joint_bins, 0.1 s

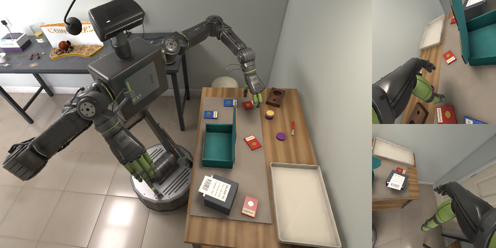R joints 106 67 -67 122 -95 97 -127, 413 -267 1176, 0 0 -100, 100 0 0, 96, tips 15 -12 123, 21 106 124, 4 106 125, -13 107 122, -28 104 102. L joints 56 88 -62 113 85 -48 3, 433 375 952, 0 0 -100, -92 39 0, 78, tips 15 0 124, 24 -93 126, 6 -93 125, -10 -40 66, -21 -39 60. Torso joints 425. Base. Camera 797 -395 1764, -49 43 -76, 73 67 -9

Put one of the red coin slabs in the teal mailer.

128 128 128 128 128 128 128 255 128 128 128 128 128 128 128 128 128 128 128 128 128 128 128 120 134 120 117 156 140 86 207 128 128 128 128 128 128 128 128 128 128 128 128 128 128 128 128 128 128 128
